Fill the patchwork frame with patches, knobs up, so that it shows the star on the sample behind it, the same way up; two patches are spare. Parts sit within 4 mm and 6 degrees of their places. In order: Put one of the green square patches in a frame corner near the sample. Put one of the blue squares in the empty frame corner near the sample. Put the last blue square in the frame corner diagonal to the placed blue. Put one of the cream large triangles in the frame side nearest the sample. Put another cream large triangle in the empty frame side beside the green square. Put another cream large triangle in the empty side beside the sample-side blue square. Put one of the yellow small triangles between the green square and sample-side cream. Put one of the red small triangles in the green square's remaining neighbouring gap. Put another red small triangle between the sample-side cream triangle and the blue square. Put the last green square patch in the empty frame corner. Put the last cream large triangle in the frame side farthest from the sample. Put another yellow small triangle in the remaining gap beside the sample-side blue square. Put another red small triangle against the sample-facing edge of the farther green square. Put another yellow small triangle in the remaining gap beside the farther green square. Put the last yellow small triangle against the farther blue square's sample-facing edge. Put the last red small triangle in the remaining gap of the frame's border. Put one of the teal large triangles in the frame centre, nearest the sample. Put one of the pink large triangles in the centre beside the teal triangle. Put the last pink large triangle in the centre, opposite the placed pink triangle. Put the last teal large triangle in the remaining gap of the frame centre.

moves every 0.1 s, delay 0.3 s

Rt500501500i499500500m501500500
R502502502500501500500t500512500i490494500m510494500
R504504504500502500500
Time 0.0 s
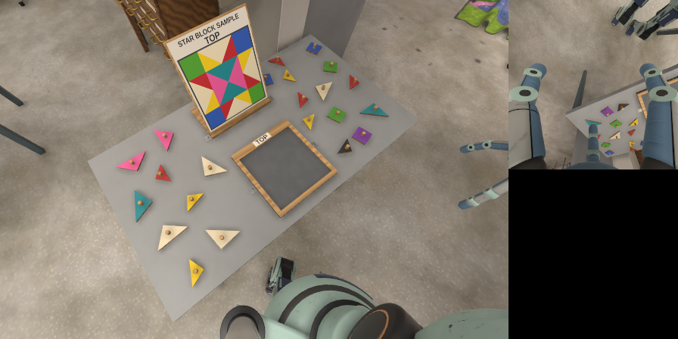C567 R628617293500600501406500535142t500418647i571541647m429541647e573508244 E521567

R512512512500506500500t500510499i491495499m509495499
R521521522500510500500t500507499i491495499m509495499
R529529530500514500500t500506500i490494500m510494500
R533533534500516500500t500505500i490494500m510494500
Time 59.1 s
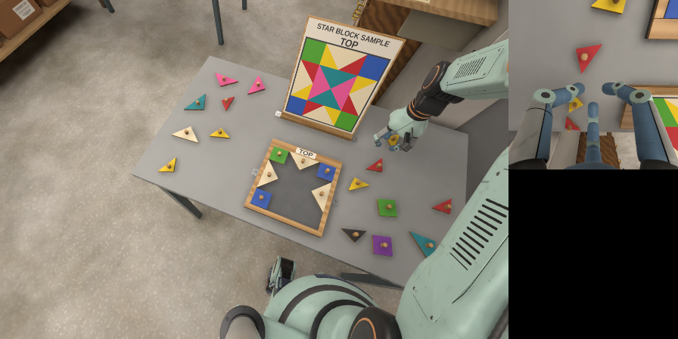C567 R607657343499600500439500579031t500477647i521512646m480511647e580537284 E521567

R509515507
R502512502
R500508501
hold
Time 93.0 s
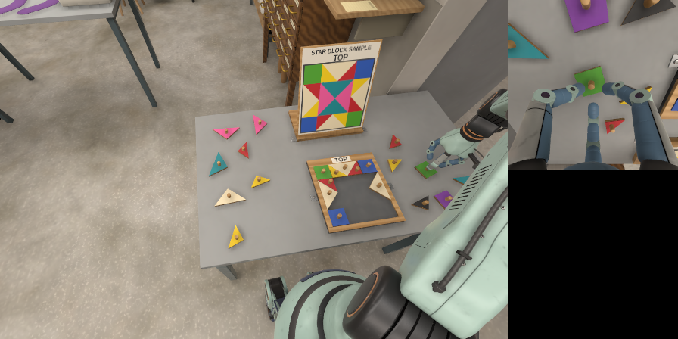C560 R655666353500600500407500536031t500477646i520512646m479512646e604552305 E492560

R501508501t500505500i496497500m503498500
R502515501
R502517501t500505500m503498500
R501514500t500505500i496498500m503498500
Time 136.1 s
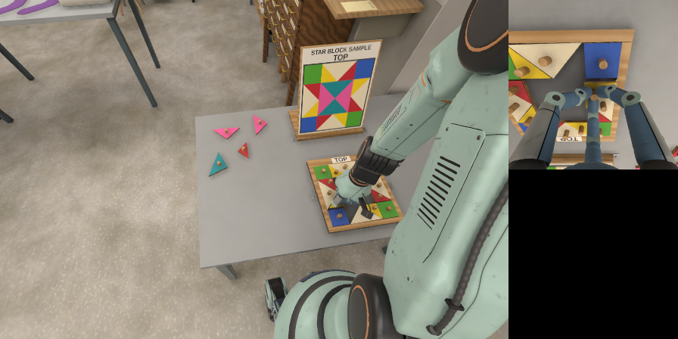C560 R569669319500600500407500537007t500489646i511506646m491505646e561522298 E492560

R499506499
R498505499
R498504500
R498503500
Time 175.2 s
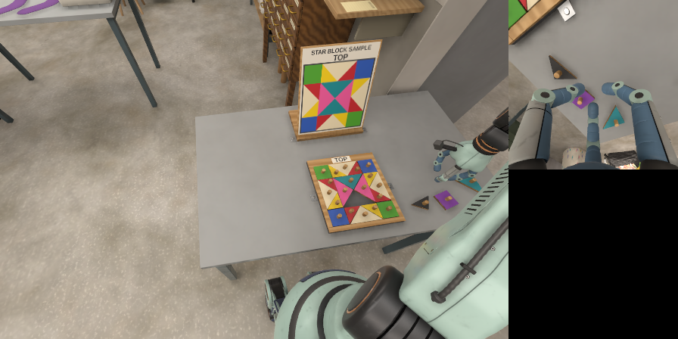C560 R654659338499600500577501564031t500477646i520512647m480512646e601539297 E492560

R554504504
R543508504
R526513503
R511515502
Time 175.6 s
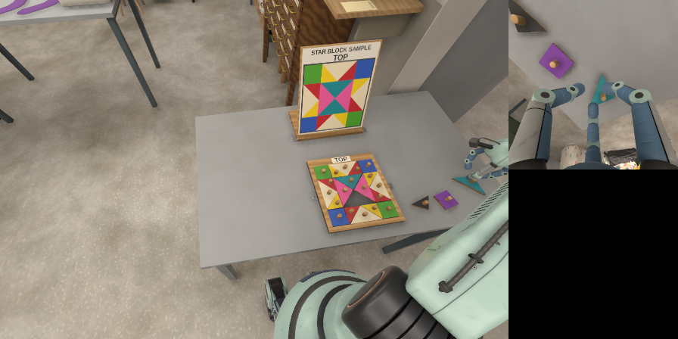C560 R680660340499600500578501563031t500477646i520512647m480512646e615555297 E492560

R504512501
R501507501
hold
hold
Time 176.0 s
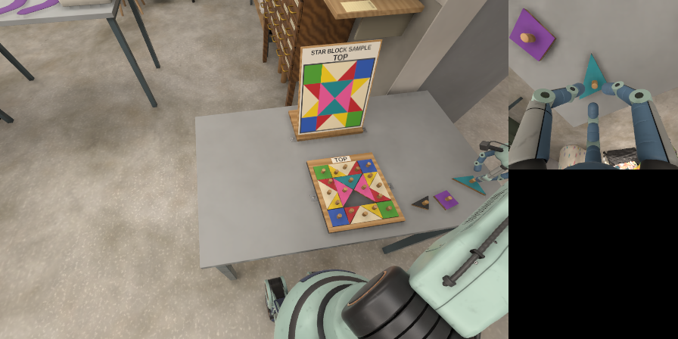C560 R690665341499600500578501563031t500477646i520512647m480512646e623569296 E492560

hold
R501508501t500504500i496498500m503498500
R502516501
R501517501t500504500i496498500m503498500
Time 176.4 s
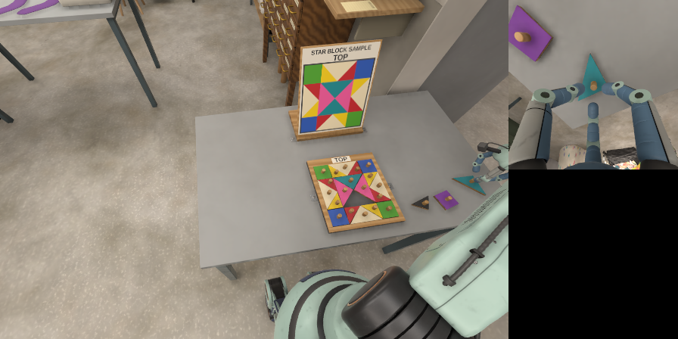C560 R690667341500600500578500563031t500477646i520512647m480512646e623570297 E492560

R500515500t500504500i496497500m504498500
R500510500t500504500i496497500
R500505500t500504500i496497500m504498500
Rt500504500i495498500m504498500
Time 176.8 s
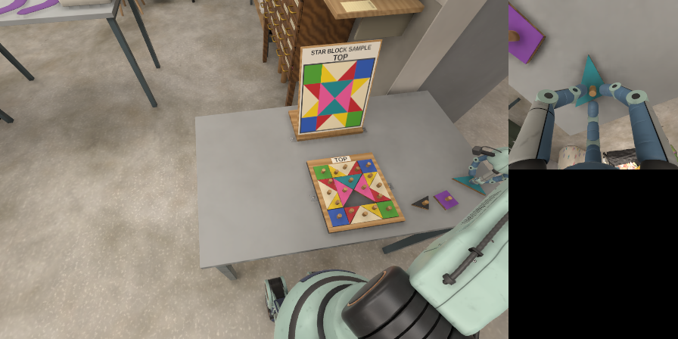C560 R690673341500600500578500563023t500481646i516510647m483510646e624574297 E492560

Rt500504500i495498500m504498500
R500500500t500504500i495497500m504498500
R500499500t500500501i499499499m502499500
R500494500t500503498i494497496m505497497
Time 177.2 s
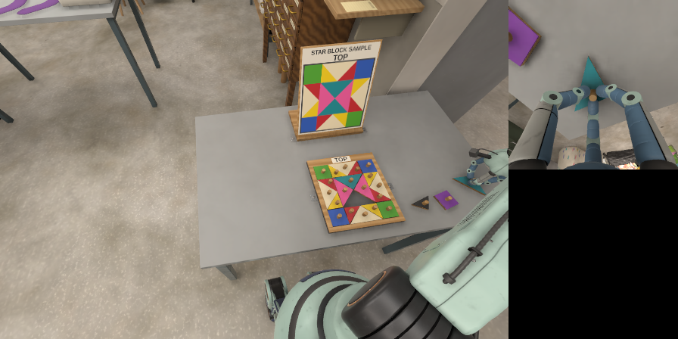C560 R690675341500600500578500563012t500486646i511507647m487508646e625576297 E492560

R500487500t500508496i489494493m510494494
R498475500t500511494i486492492m513492492
R494467499500499500500
R482470497500496500500m512493493
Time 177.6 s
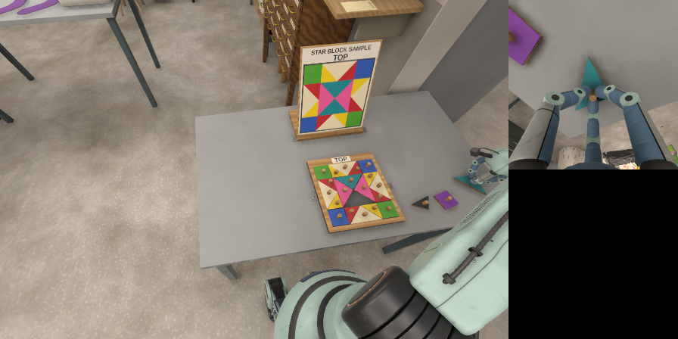C560 R690674341500600500578500563009t500487647i510506647m488507647e624575297 E492560

R467480494500492500500t500509495
R454490493500490500500
R446497492499488501500
R444500491499487501500
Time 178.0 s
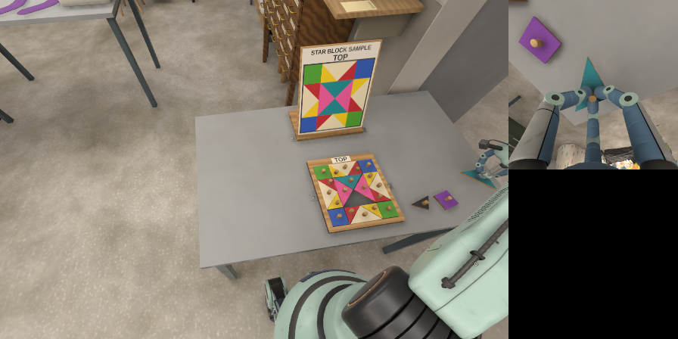C560 R685661341500600501575499566007t500488646i509505646m489506646e621564296 E492560

R442500491500487501500
R443500490500488501500
R443500490499488501500
R443500491499487501500
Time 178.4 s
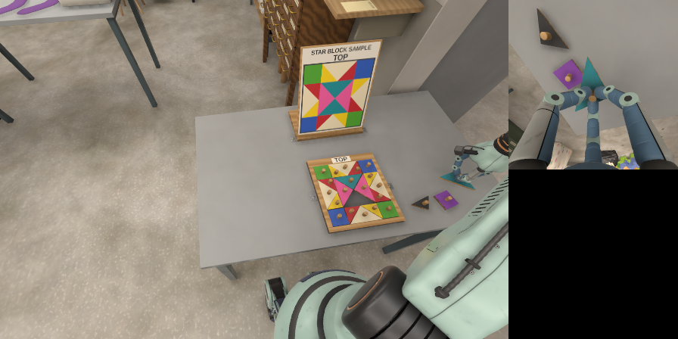C560 R662660337500600500562499578007t500488646i509505646m489506646e608545296 E492560

R444500491500487501500
R443500491500488501500
R444500491500488501500
R444500491499487500500
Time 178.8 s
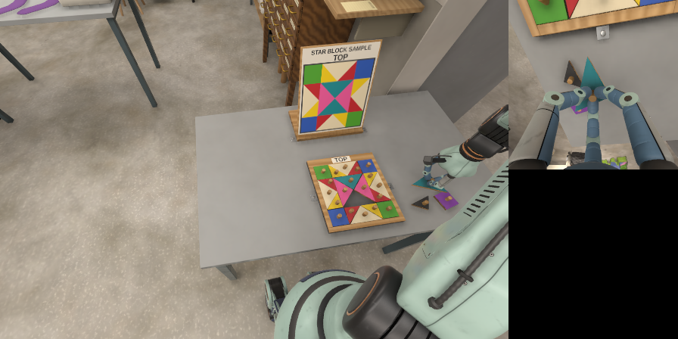C560 R640660333500600500548500588007t500488646i509505646m489506646e595533295 E492560

R444500491499487500500
R445500491500488501500
R446500491500488501500
R452505492500489501500
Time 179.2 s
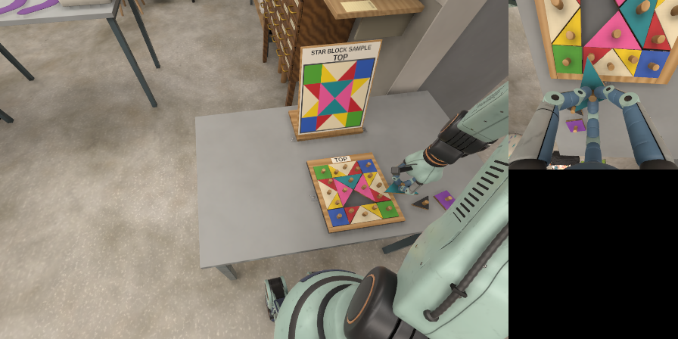C560 R615660329501600500531500595007t500488646i509505646m489506646e582525293 E492560

R460511494500491501500
R476517497500495501500
R489521499500498501500
R497517500i488493493m512493492
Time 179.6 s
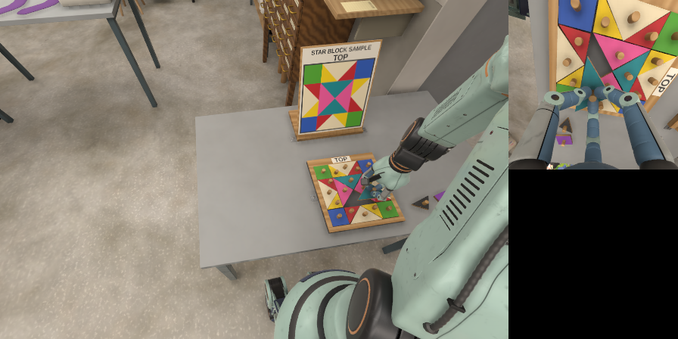C560 R591661325501600500512500599007t500488646i509505646m489506646e571520292 E492560

R500510500
hold
R500501500
hold
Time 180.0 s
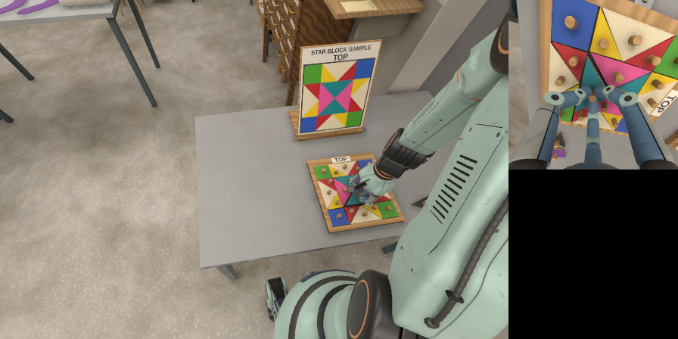C560 R586668324500600500509500600007t500488646i509505646m489506646e570524297 E492560

R500500500
hold
R499501500500501500500
R498503500500502500500
R498505500500502500500
R499505500
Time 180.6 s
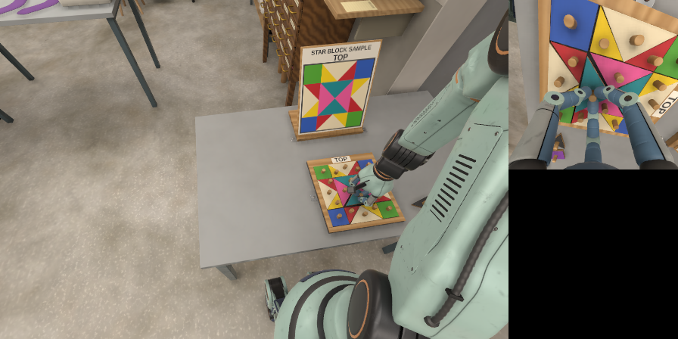C560 R586669324500600500509500600007t500488646i509505646m489506645e570525298 E492560

R500505500
R501505500
R500504500
R500503500
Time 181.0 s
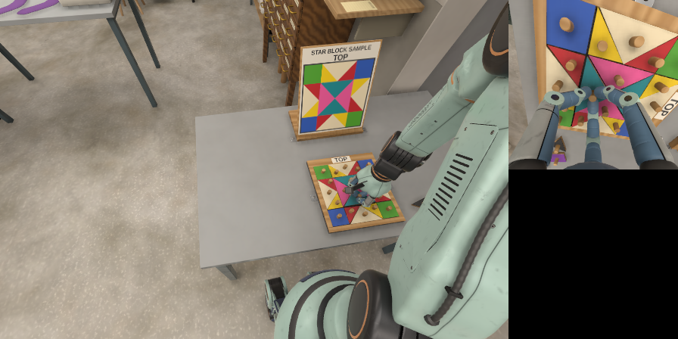C560 R585671324500600500511500599007t500488646i509505646m489506645e570526300 E492560

hold
hold
hold
R500501500t500506497i493496496m507495496
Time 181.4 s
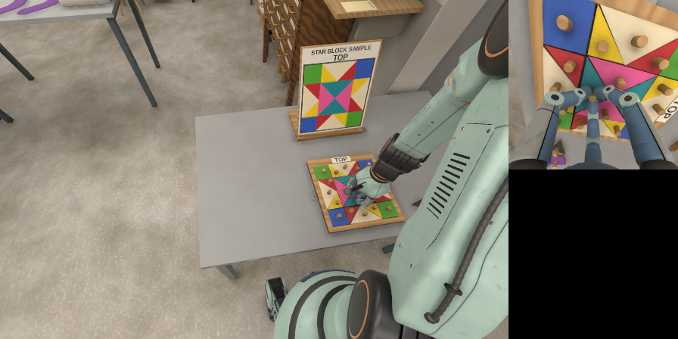C560 R585673324500600500511500599007t500488646i509505646m489506645e571527301 E492560

Rt500501499i499499499m501499499
Rt500498500i501501500m499501500
R500499500t500496500i503502500m497502500
R500495500t500492500i509505500m493504500
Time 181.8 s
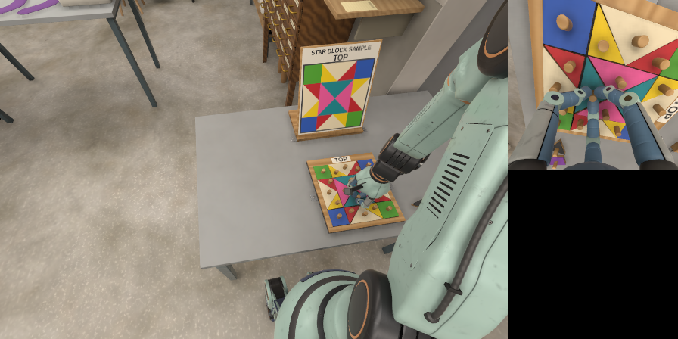C560 R585673324500600500511500599007t500488646i509505646m489506645e571527301 E492560

R500488499t500486500i514508500m487508500
R501478498t500489501m491506501
R505470497
R514467490
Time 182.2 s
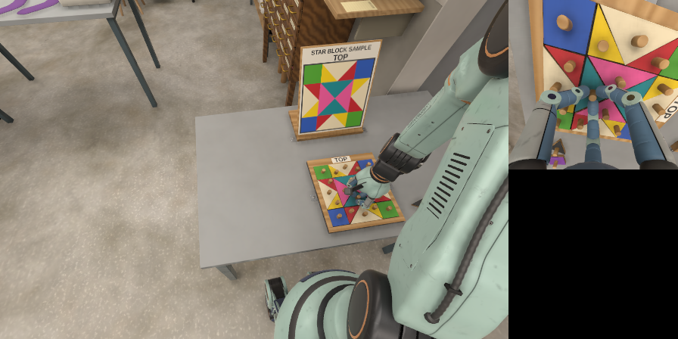C560 R585672324500600500511500599016t500483646i513508646m485508646e571527301 E492560

R525466482i501500500m499500500
R534467475
R540467471
R542466469
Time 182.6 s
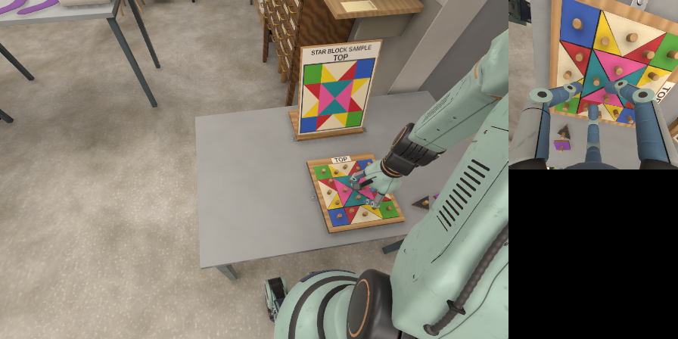C560 R587662323500600500511500599039t500473647i524514646m477514646e569519290 E492560

R542467469
R539469471
R535472474
R524482482
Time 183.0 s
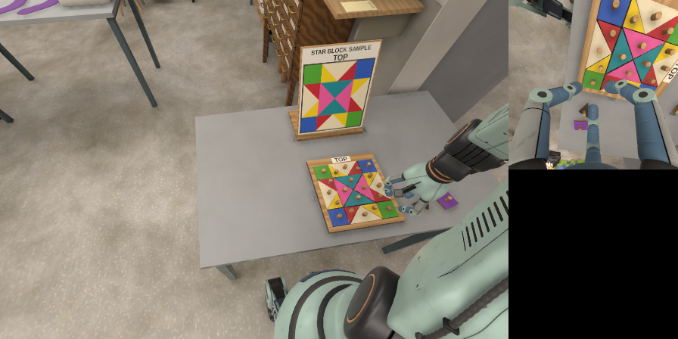C560 R602647312500600501511499599040t500472647i525514646m476514646e569511275 E492560

R513492491
R505498497
hold
hold
